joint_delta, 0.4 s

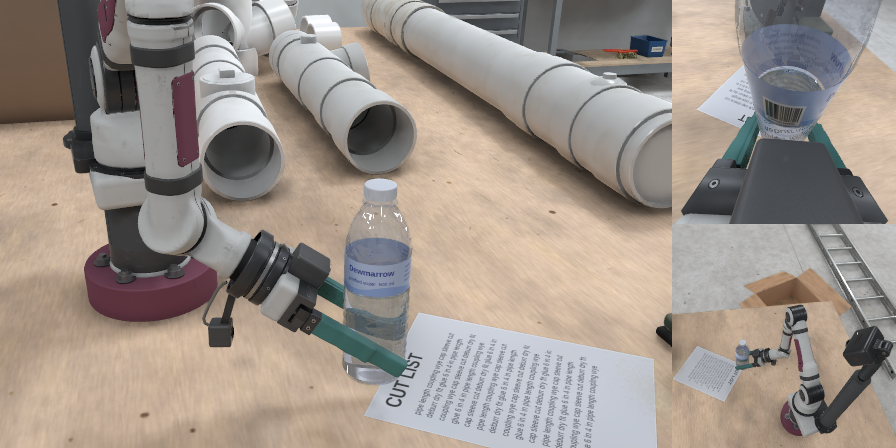R joints 89 44 138 -45 -69 17, 190 -334 873, 77 -34 -53, -41 -91 0, 57. Camera -91 -872 1278, 34 84 -41, 93 -38 0

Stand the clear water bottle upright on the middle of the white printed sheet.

R301513418650547548498
